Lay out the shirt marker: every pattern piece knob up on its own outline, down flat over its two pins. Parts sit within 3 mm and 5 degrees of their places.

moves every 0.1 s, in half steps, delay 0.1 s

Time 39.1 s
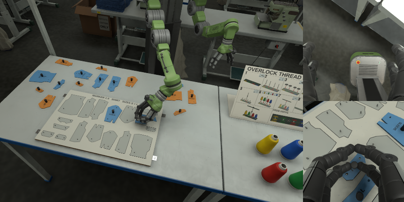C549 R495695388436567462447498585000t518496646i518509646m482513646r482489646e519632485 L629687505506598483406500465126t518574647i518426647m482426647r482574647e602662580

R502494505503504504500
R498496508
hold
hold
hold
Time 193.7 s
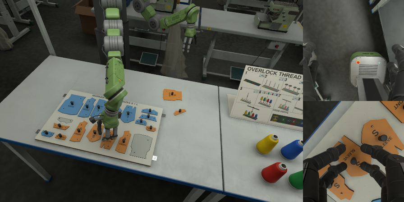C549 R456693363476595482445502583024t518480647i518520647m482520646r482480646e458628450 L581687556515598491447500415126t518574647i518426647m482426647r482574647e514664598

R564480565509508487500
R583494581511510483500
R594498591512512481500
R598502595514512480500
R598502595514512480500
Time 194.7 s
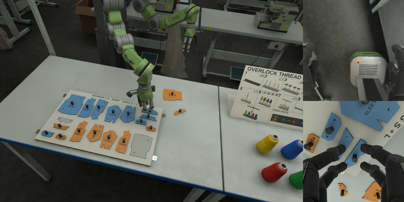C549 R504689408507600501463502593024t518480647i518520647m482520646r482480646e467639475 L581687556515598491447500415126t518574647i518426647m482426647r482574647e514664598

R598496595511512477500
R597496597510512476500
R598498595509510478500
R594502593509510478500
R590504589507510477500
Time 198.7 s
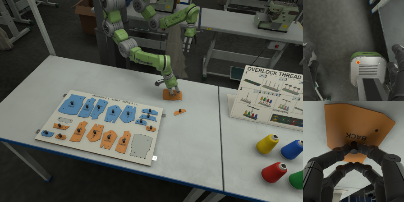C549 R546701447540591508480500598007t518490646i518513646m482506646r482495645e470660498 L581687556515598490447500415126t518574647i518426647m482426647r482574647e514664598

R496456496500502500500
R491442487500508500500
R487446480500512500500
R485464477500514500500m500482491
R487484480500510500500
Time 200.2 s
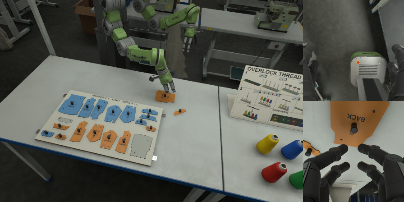C549 R536692442541591504491500600021t518481647i518518646m482518647r482482647e466659498 L581687556515598490447500415126t518574647i518426647m482426647r482574647e514664598

R489514504
hold
hold
hold
R499498502
R499506502
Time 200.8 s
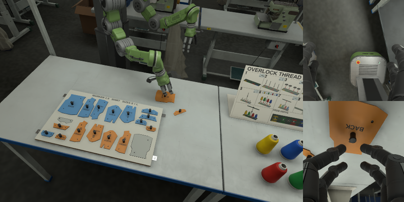C549 R535694442540591504491500600023t518480646i518519646m482520647r482480647e465660499 L581687556515598490447500415126t518574647i518426647m482426647r482574647e515664598

R499520502
R499528502
R500524500
R499518502t500505500i500496500m500494499r500506499
R497512501498500499500
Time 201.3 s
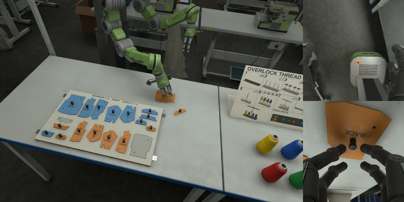C549 R535700442540591504491500600023t518480646i518519646m482520647r482480647e464662500 L581687556515598490447500415126t518574647i518426647m482426647r482574647e515664598

R497508501i500496500m500494500r500505500
R499502502t500505500i500496500m500495500r500504500
Rt500505500i500496500m500496500r500504500
Ri500496500m500495500r500505500
Rt500499500i500501500m500495500r500505500
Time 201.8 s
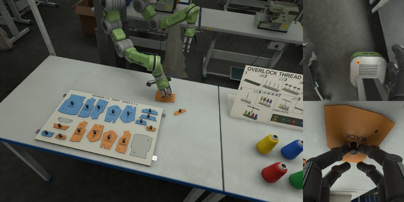C549 R535702442541591503491500600011t518488647i518514646m482513647r482487646e464662500 L581687556515598490447500415126t518574647i518426647m482426647r482574647e515664598

Rt500499500i500501500m500495500r500505500
Rm500495500r500505500
Rm500495500r500505500
Rt500506498i500492497m500493497r500506497
Rt500503500i500498500m500497500r500503500
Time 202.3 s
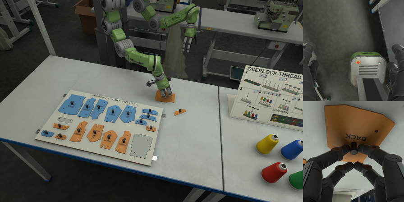C549 R535702442541591503491500600012t518487647i518515647m482507647r482493647e464662500 L581687556515598490447500415126t518574647i518426647m482426647r482574647e515664598

Rt500501500i500499500m500498499r500502499
R499488502t500505498i500493497m500491496r500509496
R499474502t500510495i500484493m500483491r500517491
R496456496500502500500t500513494i500480491m500479489r500521489
R491442487500508500500t500513494
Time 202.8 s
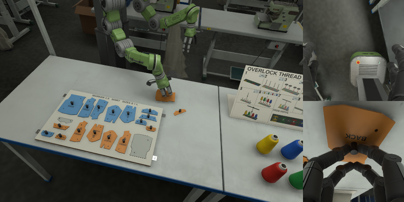C549 R535699442541591503491500600008t518489646i518513646m482506647r482494646e464662500 L581687556515598490447500415126t518574647i518426647m482426647r482574647e515664598

R489446481500512500500
R489464477500512500500
R491482482500510500500
hold
R498498499
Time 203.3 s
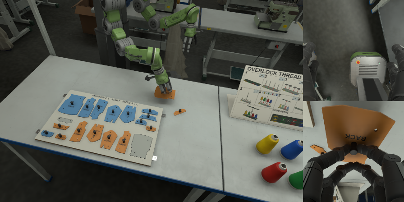C549 R532688437541591500501500600007t518490646i518512646m482505646r482495646e465658497 L581687556515598490447500415126t518574647i518426647m482426647r482574647e515664598

hold
hold
R497498496500502500500
R492498485500510500500
R480498459500524500500
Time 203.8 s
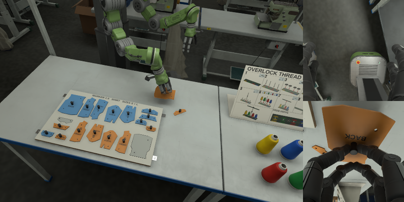C549 R532688436541591499501500600007t518490646i518512646m482505646r482495646e465658496 L581687556515598490447500415126t518574647i518426647m482426647r482574647e515664598

R469498431499538502500
R459498406499552502500
R450498388498562499500
R448498383498564499500
R447498380497566501500
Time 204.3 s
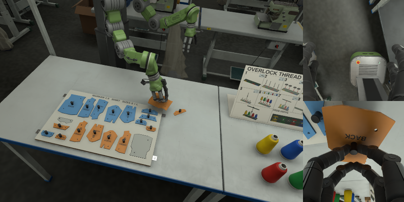C549 R522689412536591482545500589007t518490646i518512646m482505646r482495646e466657486 L581687556515598490447500415126t518574647i518426647m482426647r482574647e515664598

R449496381497568501500e510474443
R450496380497568501500e512466439
R448496379497568501500
R450498380497568501500
R453500383496566503500
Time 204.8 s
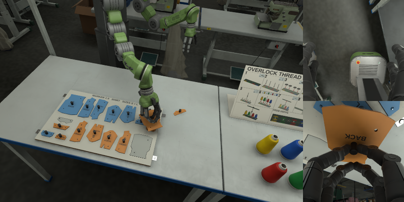C549 R508689378518592464589501545007t518490646i518512646m482505646r482495646e469647468 L581687556515598490447500415126t518574647i518426647m482426647r482574647e514664598

R454504390496562503500
R463514413497550501500
R475524438498534499500
R486524469498520499500
R493516492497508501500
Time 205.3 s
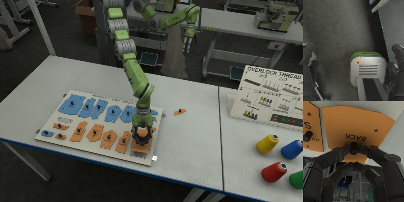C549 R498693353499592460600502502007t518490646i518512646m482505646r482495646e473631451 L581687556515598491447500415126t518574647i518426647m482426647r482574647e514664598

R498510504
R500502504
hold
hold
hold
hold
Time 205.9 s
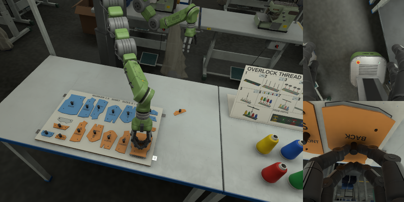C549 R498696352498591459600502500007t518490646i518512646m482505646r482495646e473631450 L581687556515598491447500415126t518574647i518426647m482426647r482574647e514664598

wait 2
R499498506
R499502506502502501500
R498506504
R499506502
R498506504
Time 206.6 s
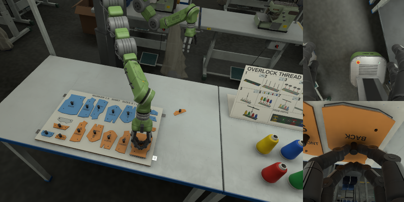C549 R498697352497592460600503499007t518490646i518512646m482505646r482495646e473630450 L581687556515598491447500415126t518574647i518426647m482426647r482574647e514664598

R500504504t500510496i500487495m500484493r500515493
R499502506t500503499i500495499m500495498r500505498
Rt500499500i500501500m500501500r500499500
R498498504t500499500r500499500
Rt500498499i500502499m500502499r500499499
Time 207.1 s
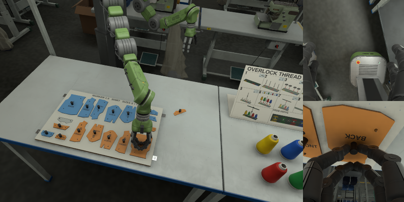C549 R498699352497592460600503499010t518488647i518514646m482507647r482493647e473631450 L581687556515598491447500415126t518574647i518426647m482426647r482574647e514664598

Rt500498499i500502499m500502499r500498499
Rt500494500i500506500m500507500r500493500
Rt500493500i500509500m500512500r500488500
Ri500506501
Ri500502501r500493500
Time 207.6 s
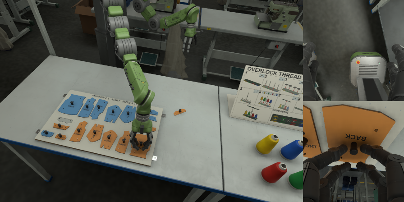C549 R497699352497592460600503499023t518482646i518520646m482515646r482485646e473630450 L581687556515598491447500415126t518574647i518426647m482426647r482574647e514664598

Ri500498500
Ri500498500
hold
hold
R498482504
R500468504
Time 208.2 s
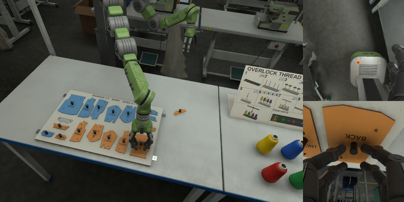C549 R498698352497592460600502499024t518480646i518520646m482520646r482480646e473630450 L581687556515598491447500415126t518574647i518426647m482426647r482574647e514664598

R506458514500502500500
R518454527500506500500
R540462546503512499500
R559478567505518498500
R575490584505524498500
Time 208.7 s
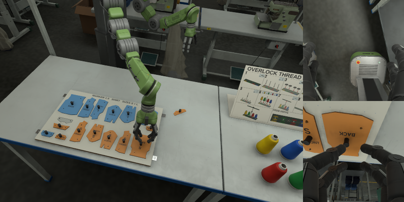C549 R506688361495592462600501491024t518480646i518520646m482520646r482480646e477634456 L581687556515598491447500415126t518574647i518426647m482426647r482574647e514664598

R585498593507526499500
R589500600507528499500
R587500599505528498500
R587500599506528496500e549494536
R586500598508528497500e551488532
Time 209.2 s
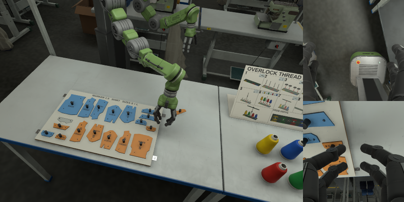C549 R527688385489594468595501468024t518480646i518520646m482520646r482480646e487638466 L581687556515598491447500415126t518574647i518426647m482426647r482574647e514664598

R585502595506528496500e550488529
R579508588504526496500e547490527
R563514571504520496500
R543524553504514497500
R523522529
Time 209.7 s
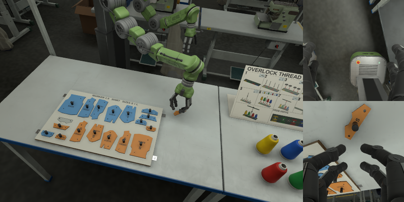C549 R548692408485596476584500446024t518480646i518520646m482520646r482480646e500636475 L581687556515598490447500415126t518574647i518426647m482426647r482574647e514663598

R507518512503502499500
hold
hold
hold
hold
R499514502
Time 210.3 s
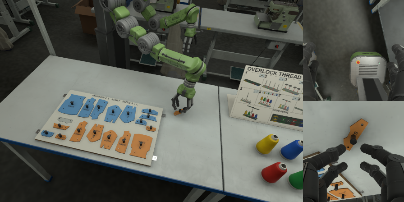C549 R549695410485596477584500445024t518480646i518520646m482520646r482480646e501637475 L581687556515598490447500415126t518574647i518426647m482426647r482574647e514663598

R497528501498500499500
R497528501
R497522501t500501500i500498500m500498500r500502500
R499514502t500503500i500496500m500495500r500504500
R496508503r500504500
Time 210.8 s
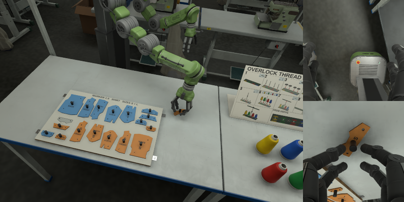C549 R549701410485596477584500445023t518480646i518519646m482519646r482481646e501639476 L581687556515598490447500415126t518574647i518426647m482426647r482574647e514663598

R498502504t500503500i500496500m500495500r500504500
Rt500503500i500496500m500495500r500504500
Rt500503500i500496500m500495500r500504500
R497498501t500503500i500496500m500495500r500504500
Rt500503500i500496500m500495500r500504500
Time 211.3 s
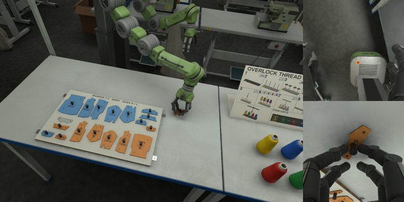C549 R550702410485596477584500445013t518485646i518514646m482512647r482486646e501639476 L581687556515598490447500415126t518574647i518426647m482426647r482574647e514663598

Rt500503500i500496500m500495500r500504500
Rt500499500i500501500m500495500r500505500
Rt500498500i500501500m500496500r500505500
Rr500505500
Rt500503499i500494498m500496498r500504498
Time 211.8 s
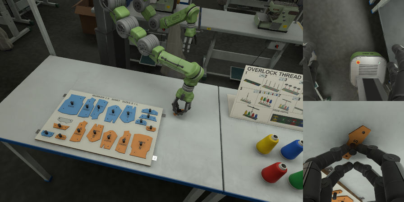C549 R549702410485596477584500445012t518485646i518513647m482506647r482492647e501639476 L581687556515598490447500415126t518574647i518426647m482426647r482574647e514663598

Rt500509497i500487495m500488494r500511494
R497498501t500501500i500498500m500498499r500503499
Rt500502499i500496498m500494497r500507497
Rt500507497i500489495m500486494r500514494
Rt500513494i500481491m500479489r500521489
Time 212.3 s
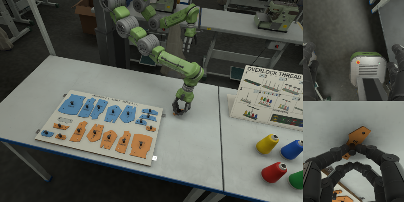C549 R549702409485596477584500445009t518486646i518510646m482506647r482493646e501639476 L581687556515598490447500415126t518574647i518426647m482426647r482574647e514663598

hold
R498488504i500483492
R496472503
R490456502500496500500
R479444501500492500500
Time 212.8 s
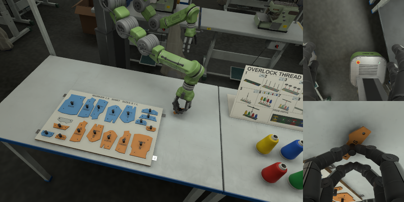C549 R549698409485596476584499446006t518487645i518509645m482505646r482494646e500639476 L581687556515598490447500415126t518574647i518426647m482426647r482574647e514663598

R471446499500488500500
R467464499502486501500
R476482499502490501500
R489494499499496502500
hold
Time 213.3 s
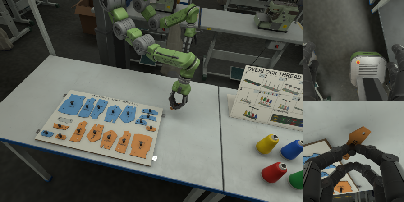C549 R543689409488596475589499455006t518487645i518509645m482505646r482494646e495640477 L581687556515598490447500415126t518574647i518426647m482426647r482574647e514663598

hold
R498498504
hold
hold
R491496500500496500500
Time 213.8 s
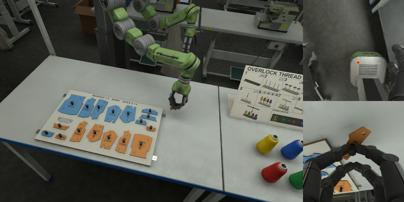C549 R543689409487596475589500455006t518487645i518509645m482505646r482494646e495640477 L581687556515598490447500415126t518574647i518426647m482426647r482574647e514663598

R479498498500490500500
R453500497500478500500
R423500493500466500500
R394498490500452500500
R377498488500442500500
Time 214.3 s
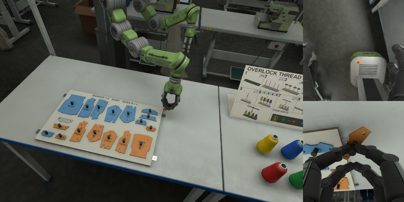C549 R527689407495596472598499480006t518487645i518509645m482505646r482494646e482649481 L581687556515598490447500415126t518574647i518426647m482426647r482574647e514663598

R371498486502440501500
R369500485501438503500
R369500485499438502500
R369500485499438502500
R369498485501438503500
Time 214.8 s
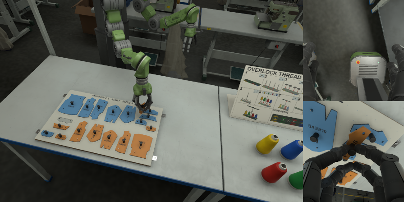C549 R495689403510596473595499532006t518487645i518509645m482505646r482494646e464655486 L581687556515598490447500415126t518574647i518426647m482426647r482574647e514663598

R369500485501438503500
R369500485499438502500
R369498485499436502500
R369498485499436502500
R372498484499438502500
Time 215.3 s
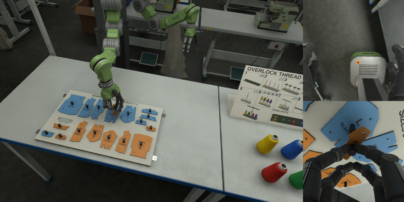C549 R456689398524596485556500583006t518487645i518509645m482505646r482494646e445650482 L581687556515598490447500415126t518574647i518426647m482426647r482574647e515663598

R372498484499438502500
R369498485499436502500
R371498486499436502500
R371498486497438501500
R376502485497440501500e433446438
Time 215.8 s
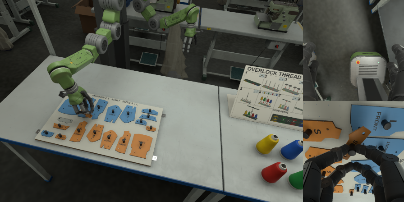C549 R421689393529596500500500600006t518487645i518509645m482505646r482494646e427634466 L581687556515598490447500415126t518574647i518426647m482426647r482574647e515663598

R384506487499442502500
R407518490498454504500
R435526492496468503500
R466528497498480504500
R489522499
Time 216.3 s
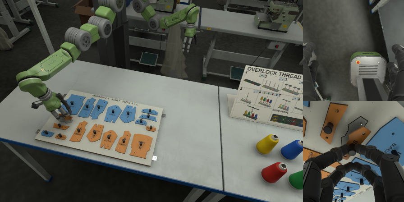C549 R398695390527596511463500593006t518487645i518509645m482505646r482494646e414623453 L581687556515598490447500415126t518574647i518426647m482426647r482574647e515664597

R499512502
hold
R499498502498500499500
R499498502
hold
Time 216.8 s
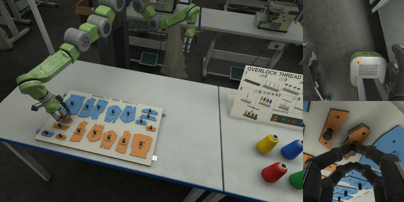C549 R398696390526596510462501593006t518487645i518509645m482505646r482494646e414624453 L581687556515598491447500415126t518574647i518426647m482426647r482574647e515664597

hold
hold
hold
R502498505
hold
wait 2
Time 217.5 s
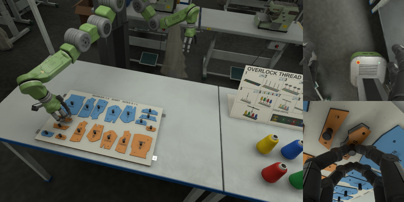C549 R398697390526596510462501593006t518487645i518509645m482505646r482494646e414624453 L581687556515598491447500415126t518574647i518426647m482426647r482574647e515664597

R501500503
R500502500e501508498
R499504502499500502500e501512498
R500506504e501514498 Le500498500
R501508503
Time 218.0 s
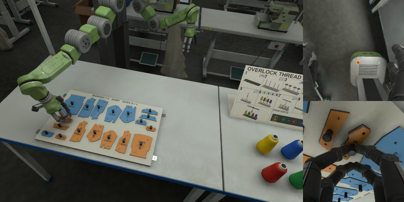C549 R398698390526596510462501593006t518487645i518509645m482505646r482494646e415626453 L581687556515598491447500415126t518574647i518426647m482426647r482574647e515664597

R501508503t500509497i500488495m500485493r500515493
R501504503t500503499i500496499m500495498r500505498
Rt500499500i500501500m500501500r500499500e499516497
Rt500499500i500501500m500501500r500499500e499516497
Rt500498500i500501500m500502500r500498500e499512497
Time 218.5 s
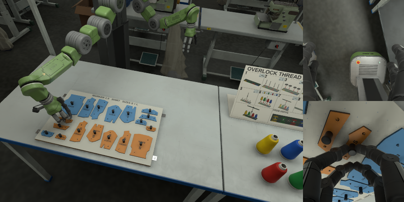C549 R399699390526596510462501593010t518485646i518511646m482507647r482492647e415629453 L581687556515598491447500415126t518574647i518426647m482426647r482574647e515664597

Rt500498500i500502500r500498500e498508499 Le500498500
Rt500494500i500506500m500507500r500493500
Rt500493500i500509500m500512500r500489500
Rt500496501i500510501
Rt500500501i500509501m500508500
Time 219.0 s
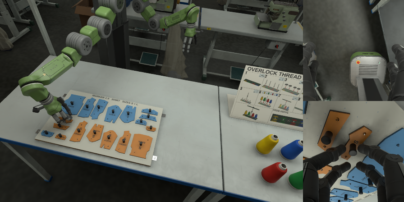C549 R399700390526596510462501593024t518479646i518518646m482516647r482483647e415630453 L581687556515598491447500415126t518574647i518426647m482426647r482574647e515663598

Ri500504501r500497500
Rt500501500i500499500
hold
hold
R500476504
R500454504
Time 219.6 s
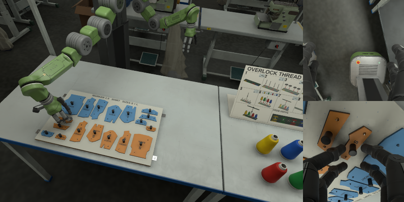C549 R399699390526596510462500593025t518480647i518520646m482520647r482480647e415630454 L581687556515598491447500415126t518574647i518426647m482426647r482574647e515663598

R500436504
R499432506t500497500i500502500m500503500r500497500
R497454505503500499500t500492500i500508500m500508500r500491500
Rt500487500i500513500m500513500r500486500
Rt500485500i500516500m500516500r500484500
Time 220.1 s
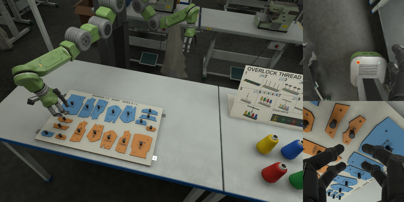C549 R398686390526596510462500593033t518475647i518524647m482524647r482476647e415623454 L581687556515598490447500415126t518574647i518426647m482426647r482574647e515664598

hold
hold
hold
hold
hold
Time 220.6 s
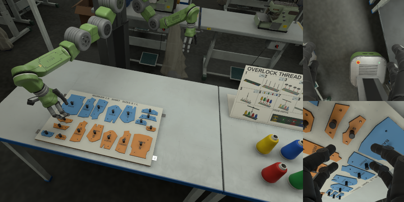C549 R398686390526596511462500593060t518462647i518538646m482538647r482462647e415623454 L581687556515598491447500415126t518574647i518426647m482426647r482574647e515664598

hold
hold
hold
hold
hold
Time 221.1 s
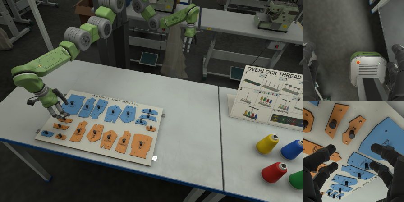C549 R398686390526596511462500593060t518462647i518538646m482538647r482462647e415623454 L581687556515598491447500415126t518574647i518426647m482426647r482574647e515664598

hold
hold
hold
hold
hold
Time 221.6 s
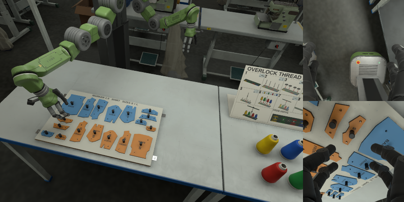C549 R398686390526596511462500593060t518462647i518538646m482538647r482462647e415623454 L581687556515598491447500415126t518574647i518426647m482426647r482574647e515664598

done
